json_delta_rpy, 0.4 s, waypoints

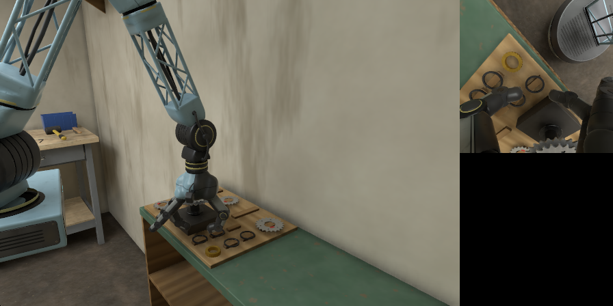R 498 -84 53, -2 1 -100, -80 60 2, 46, tips 0 -37 160, 30 121 160, 0 33 161, -30 124 157. Camera 205 -837 505, 45 85 -28, 88 -47 -2

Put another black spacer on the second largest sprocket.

{"arm": {"position": {"x": -0.1, "y": -1.2, "z": -17.1}, "rotation": {"roll": -0.3, "pitch": -0.7, "yaw": 0.0}, "grip": 0.29, "thumb": {"thumb_x": 0.0, "thumb_y": 2.1, "thumb_z": -2.7}, "index": {"index_x": 0.0, "index_y": 3.1, "index_z": -3.1}, "middle": {"middle_x": 0.0, "middle_y": 0.3, "middle_z": -0.3}, "ring": {"ring_x": 0.0, "ring_y": 1.1, "ring_z": 0.0}}}
